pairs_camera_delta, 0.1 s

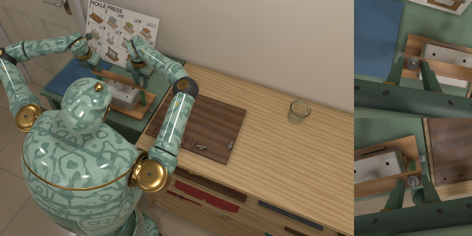R -160 -154 1285, -2 59 80, 92 33 -22, 35. L -380 -235 1335, 11 31 94, 91 34 -22, 35. Base. Camera 1123, 2 -59 -81

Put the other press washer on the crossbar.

R: position x=+0 y=+0 z=+0 rotation rx=-0.1 ry=+0.0 rz=+0.0 grip=+1 | L: position x=+0 y=+0 z=+1 | base forward=+0 left=+0 turn_left=+0.0
